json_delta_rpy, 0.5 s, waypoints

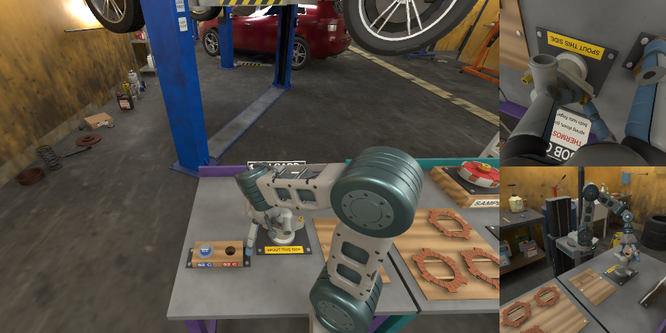R 508 83 964, 32 -20 -93, 53 85 0, 11, tips 0 -15 156, 123 0 139, 0 14 157, -123 0 139. Base. Camera 26 159 1558, 79 -3 -61, -4 -100 0

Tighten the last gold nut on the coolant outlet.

{"arm": {"position": {"x": 2.2, "y": 0.2, "z": -0.7}, "rotation": {"roll": 2.9, "pitch": 4.9, "yaw": -58.5}, "grip": 0.00, "thumb": {"thumb_x": 0.0, "thumb_y": 12.3, "thumb_z": -6.9}, "index": {"index_x": -13.2, "index_y": 0.0, "index_z": 10.1}, "middle": {"middle_x": 0.0, "middle_y": -18.1, "middle_z": -11.3}, "ring": {"ring_x": 13.8, "ring_y": 0.0, "ring_z": 10.9}}}
